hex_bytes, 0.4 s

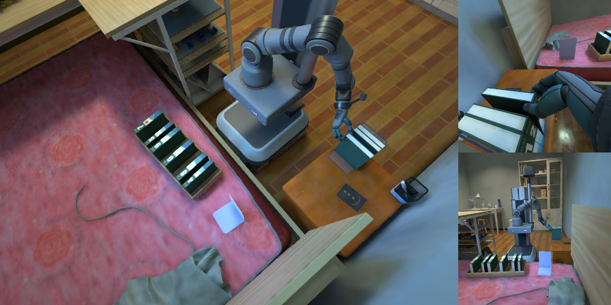R 423 877 437, 55 57 -61, -81 20 -55, 18, tips 13 25 104, 18 54 105, 3 56 106. Base. Camera 1135, -7 92 40, 100 8 0

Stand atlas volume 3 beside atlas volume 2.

7F98037FF80B7F2807F71800800800800800800800800800800800800
